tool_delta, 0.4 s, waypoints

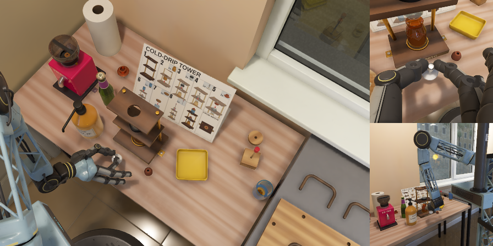R -244 1382 403, 71 56 43, 52 0 -85, 7, tips 0 -17 175, 30 99 174, 0 13 178, -30 99 175. Base. Camera 1505, 3 93 37, 100 -3 0

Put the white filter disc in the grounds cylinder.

R575475468500531500493t500511496i500495502m500483493r500495501 B501500500
